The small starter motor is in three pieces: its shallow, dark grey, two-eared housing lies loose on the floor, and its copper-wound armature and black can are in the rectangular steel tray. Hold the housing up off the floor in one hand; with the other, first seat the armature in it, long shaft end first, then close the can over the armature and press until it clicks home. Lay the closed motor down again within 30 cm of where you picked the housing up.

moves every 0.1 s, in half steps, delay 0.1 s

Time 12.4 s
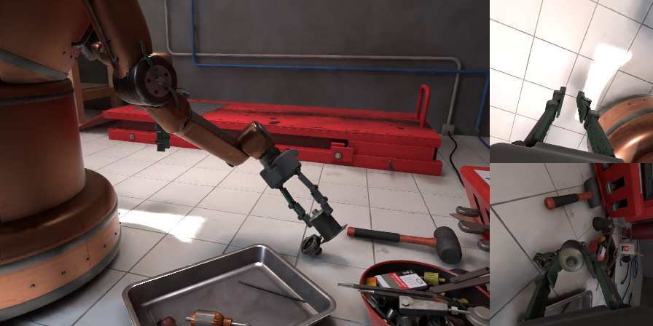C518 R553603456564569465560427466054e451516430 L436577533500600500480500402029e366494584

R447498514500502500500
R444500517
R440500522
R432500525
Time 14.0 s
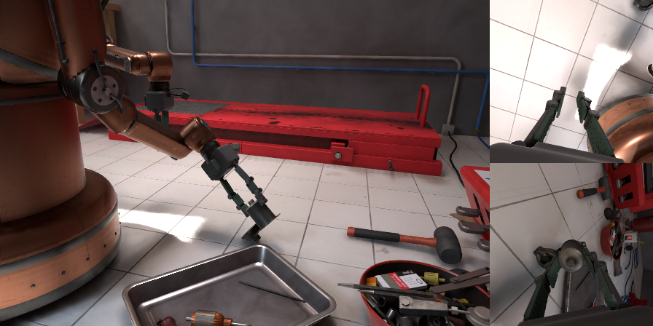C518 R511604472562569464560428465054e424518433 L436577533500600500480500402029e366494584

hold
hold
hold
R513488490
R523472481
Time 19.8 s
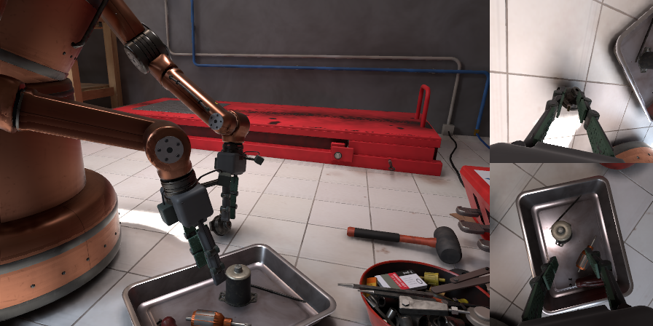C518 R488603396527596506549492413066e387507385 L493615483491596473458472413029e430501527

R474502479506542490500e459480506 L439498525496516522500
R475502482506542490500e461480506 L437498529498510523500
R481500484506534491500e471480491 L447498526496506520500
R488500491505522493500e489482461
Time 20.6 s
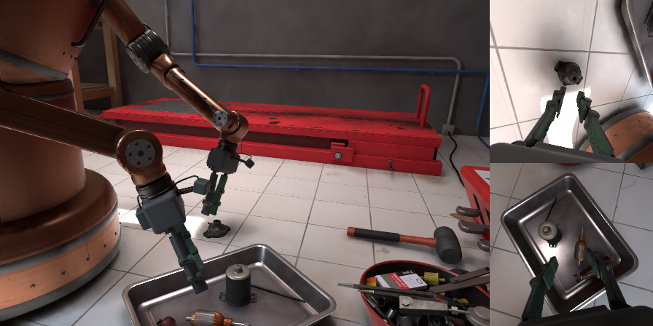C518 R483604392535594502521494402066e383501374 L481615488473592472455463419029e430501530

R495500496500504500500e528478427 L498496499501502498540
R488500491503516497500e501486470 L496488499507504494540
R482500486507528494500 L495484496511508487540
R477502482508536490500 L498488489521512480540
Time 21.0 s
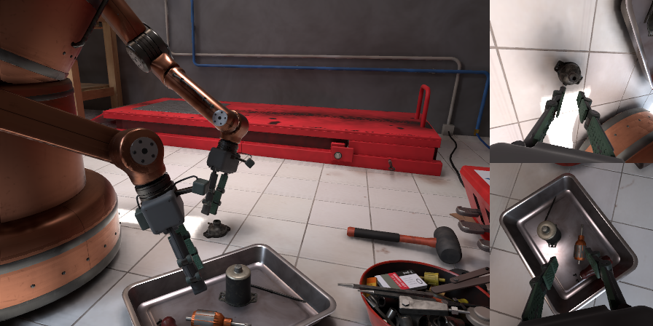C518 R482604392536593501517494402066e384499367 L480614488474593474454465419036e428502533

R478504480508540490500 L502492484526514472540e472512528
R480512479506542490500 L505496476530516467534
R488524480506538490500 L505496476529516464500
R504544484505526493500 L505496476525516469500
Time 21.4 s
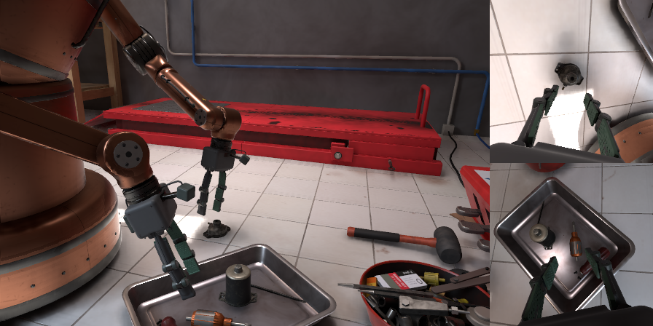C518 R479605388540592497495498400066e377499378 L480613486487599489444484419071e424504536

R514550491501516496500 L505496483518512475500
R515538495501506498500
R507520498
hold
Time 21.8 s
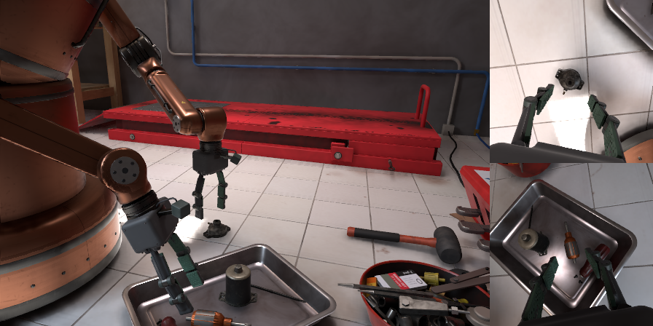C518 R480612387542591494486500401066e380503383 L481613483499600500437499422083e422505535

hold
hold
R510520497500500500496 L509506499500510500500
R520540497 L516512498500518500500
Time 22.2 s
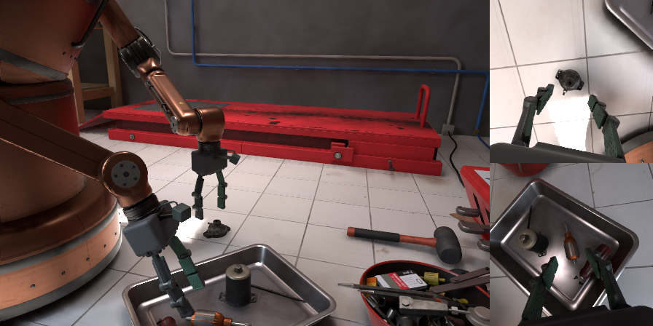C518 R480612387542591494486500401065e380503383 L481613483500600500437500423083e422505535

R529560496 L525522497500526500500
R531564497 L524532494500528500500
R525556497 L520546497500522500500
R521544495500500500460 L511560498500512500460
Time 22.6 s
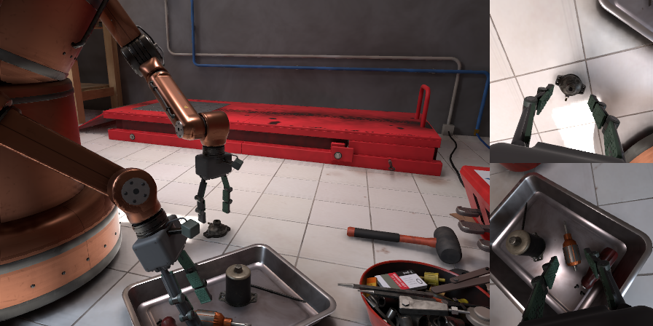C518 R485622386542591494486500401062e388508385 L485617482499600500427499432083e426504529

R511528498500500500460 L504560500500506500460
R509514499500500500460 L500550500501502498460
R503504499500500500460 L500530500501500498460
R502500501500500500460 L500514500501500498460
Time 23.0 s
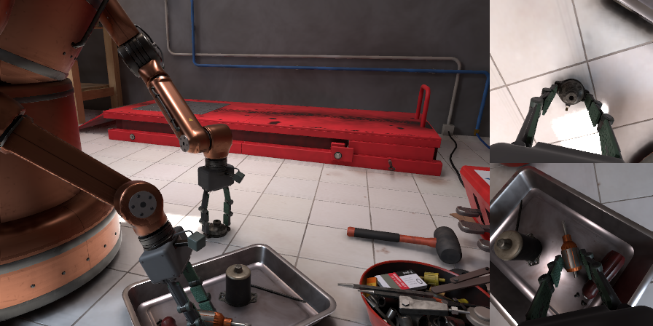C518 R487625386542591494486500401037e391510386 L485626483499600500425499434060e426504519

R500500500500500500490 L500504500501500498460
R500500500500500500490 L500504500500500500460
R500500500500500500490 L500504500500500500490
L500504500500500500490
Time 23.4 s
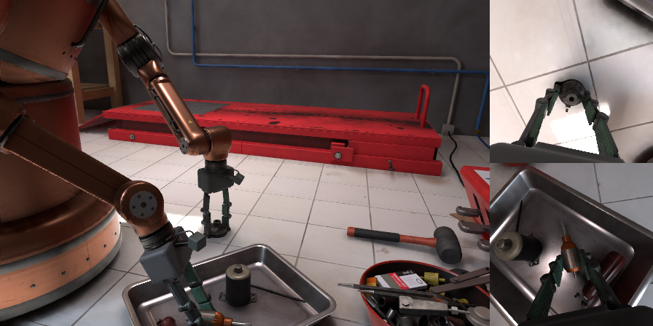C518 R487625386542591495486501401037e391510386 L486626482500600500425500434055e426504519

L500504500500500500490
hold
hold
hold
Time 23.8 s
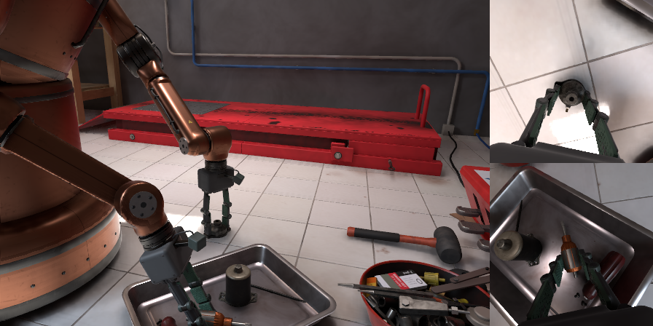C518 R487625386542591495486501401037e391510386 L486626482500600500425500434055e426504518

R500472500 L497476501
R500442500 L497446501498498499500
R501400503498498499500 L499406504492496499500e494494620
R502374507498494499500 L500380504482492497500
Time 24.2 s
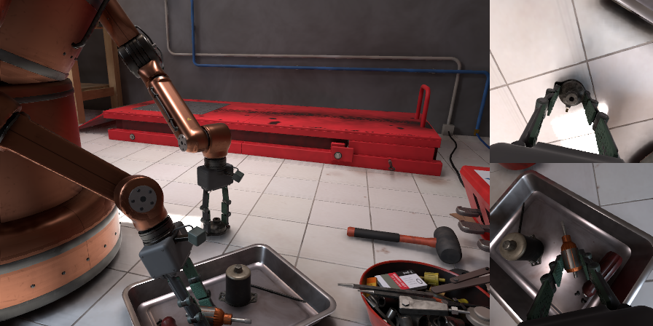C518 R487619386542591494486500401037e387507384 L485620482500600499425500433055e425504527

R505366521496484500500e459456439 L497390512471486497500
R510370536493472502500 L495410513463482496500
R512394552490462503500 L492434514457478496500
R515418562490454503500 L494448515453478494500
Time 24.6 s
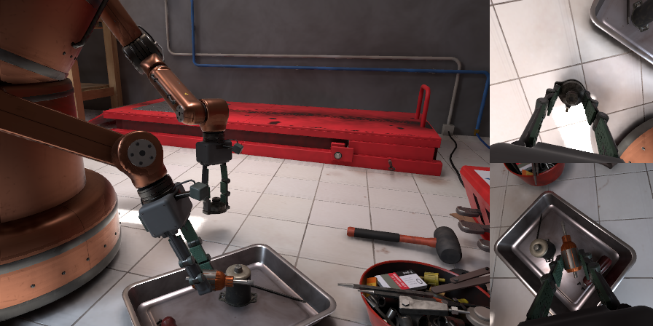C518 R488599390542591496498497400037e382501374 L485605484503598483431490428055e420503547

R517438567489452502500 L494454515454476493500
R517446567489450502500 L496456516454476493500
R517448567489450502500 L494456515454476493500
R517448567489450502500 L496456516454476493500
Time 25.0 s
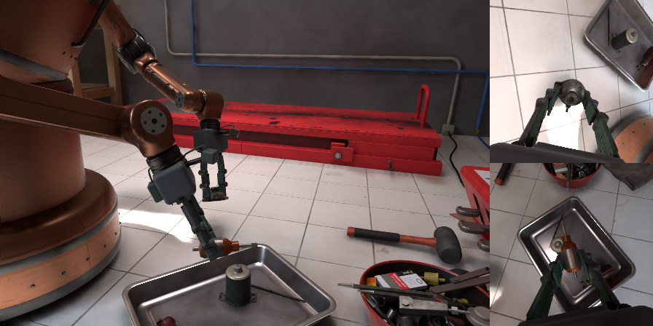C518 R490589401541591501524490403037e387500366 L484598486510591459440473425055e409504560

R519448567489450502500 L496458516454476493500
R518450569489450502500 L494458515454478493500
R516450569488450504500 L494458515454478493500
R517450567488448504500 L494456515454478493500
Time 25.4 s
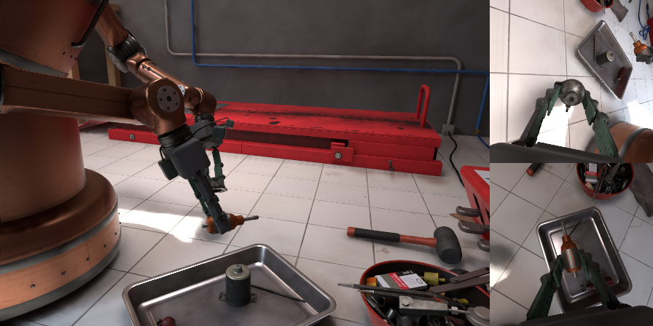C518 R493582411539592506549485414037e397500359 L483592488520577440448456427055e398503568

R517448567486448503500 L494458515454476493500
R517448567487450501500 L496456516454476493500
R517448567489450502500 L496456516454476493500
R517448567489450502500 L495456517455478493500
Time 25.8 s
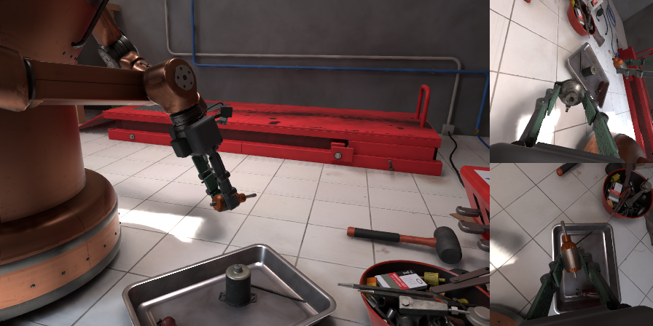C518 R496574422535593509571480432037e410501355 L482585491532559426455440433055e389503572

R517448567488450504500 L495456517455478493500
R517448567488450504500 L495456517454478493500
R517448567488450504500 L496456516454476493500
R516448569489450502500 L495456517452476492500
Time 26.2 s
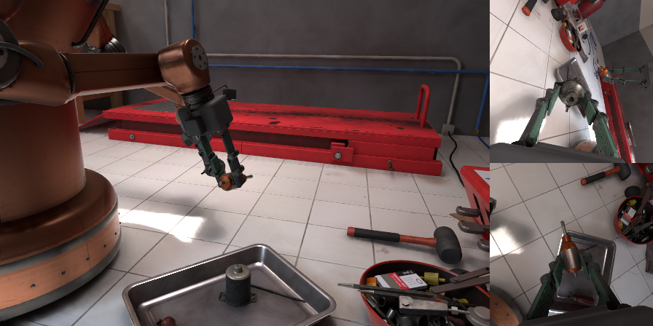C518 R498566432531594512587477456037e426502353 L482579494543539418460427445055e380506569

R517448567489450502500 L496454516454476493500
R517448567489450502500 L495456517454476493500
R517448567486450503500 L493456517454476493500
R517448567488450504500 L493456517454476493500
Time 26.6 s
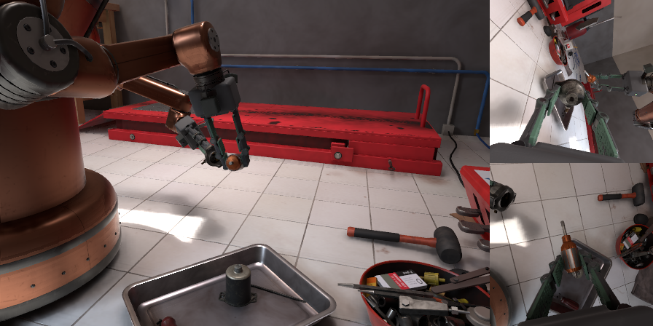C518 R501558443526596513596476482037e443503356 L481572496555516418464416460055e371511561

R517448567486450503500 L493456517452476492500e469524443
R515448566488450504500 L495456517452476492500e477522444
R517448567489450502500 L495456517454478493500e481520443
R515448566489450502500 L495456519454478493500e481520439
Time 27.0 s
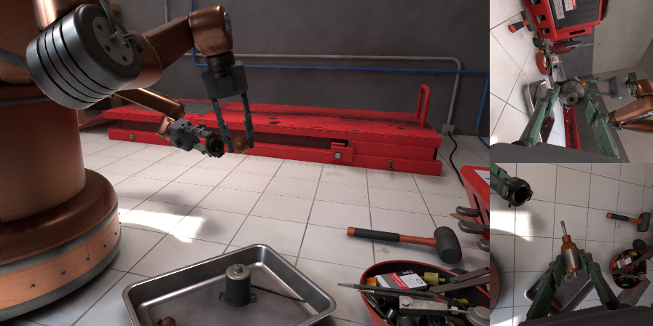C518 R504550454521597512597478511037e460503364 L480565499565493424465409478055e366515552

R517448567489450502500 L495456517454478493500e484518438
R517448567488450504500 L495458519454476493500e483520427
R517448567488450504500 L495456519454476493500e484520410
R517446567488450504500 L495456519454476493500e482520397
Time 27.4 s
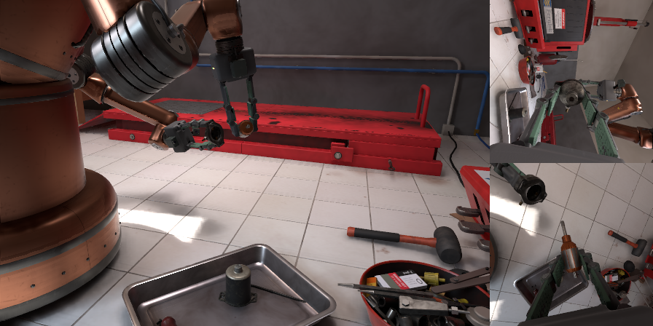C518 R506542464516598511590481538037e475500373 L479559502573473437463407496055e363518541

R517448567489450502500e605456567 L493456519454476493500e487516396
R517448567489450502500e620432562 L493460517455476493500e491512398
R517448567489450502500e630410557 L494466515462480494500e494508416
R515446566488450504500e625398560 L495470513468484494500
